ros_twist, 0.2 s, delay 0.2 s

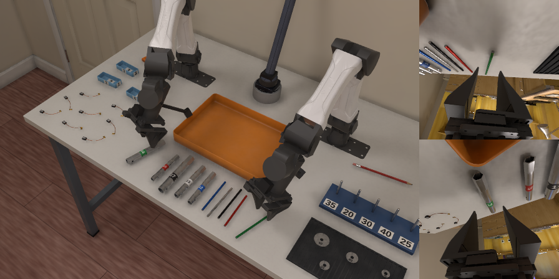R 449 -161 53, 50 -15 -85, 33 94 3, 55. L 462 256 40, 51 -18 -84, 33 94 0, 42. Camera 1043 481 958, -56 -39 -73, -58 82 0

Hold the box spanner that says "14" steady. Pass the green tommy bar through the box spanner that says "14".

right_twist: {linear: {x: 0.014, y: 0.013, z: -0.094}, angular: {x: 0.02, y: 0.09, z: 0.14}}
right_gripper: {position: 0.038}
left_twist: {linear: {x: 0.014, y: -0.003, z: -0.064}, angular: {x: -0.01, y: -0.05, z: 0.00}}
left_gripper: {position: 0.025}
